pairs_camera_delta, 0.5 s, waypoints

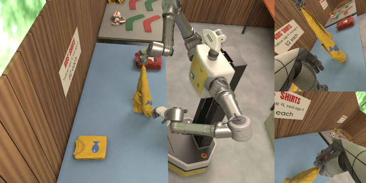R 40 -182 1633, -4 67 75, -38 -70 60, 0, tips 21 62 128, 29 62 137, 5 45 129, -11 52 132. L 148 174 1590, -9 61 78, 59 67 -45, 40, tips 14 -22 134, 25 -79 135, 7 -79 135, -12 -79 131. Base. Camera 1590, 4 -67 -74

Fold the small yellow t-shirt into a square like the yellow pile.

R: position x=-45 y=+16 z=+64 rotation rx=-0.2 ry=-2.2 rz=-1.8 thumb thumb_x=+2 thumb_y=+25 thumb_z=-18 index index_x=-9 index_y=-29 index_z=-14 middle middle_x=+0 middle_y=-1 middle_z=+0 ring ring_x=+0 ring_y=+1 ring_z=+0 | L: position x=-6 y=-6 z=+13 grip=+1 thumb thumb_x=+0 thumb_y=+1 thumb_z=+0 index index_x=+0 index_y=+0 index_z=+0 middle middle_x=+0 middle_y=-1 middle_z=+0 ring ring_x=+0 ring_y=+0 ring_z=+0 | base forward=+0 left=+0 turn_left=+0.0
